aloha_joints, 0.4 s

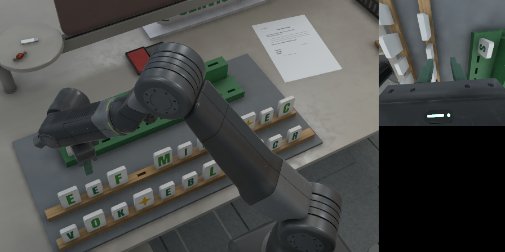R joints -45 50 74 0 56 -45, 507 360 128, 1 0 -100, 100 2 1, 36. Torso joints 438. Base. Camera -278 451 1223, 56 -28 -78, -45 -89 0
[-0.792, 0.869, 1.293, -0.004, 0.973, -0.793, 0.33, 0.438, 0.000, 0.000, 0.000]

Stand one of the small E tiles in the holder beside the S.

[-0.833, 0.850, 1.387, -0.001, 0.901, -0.754, 0.33, 0.438, 0.000, 0.000, 0.000]
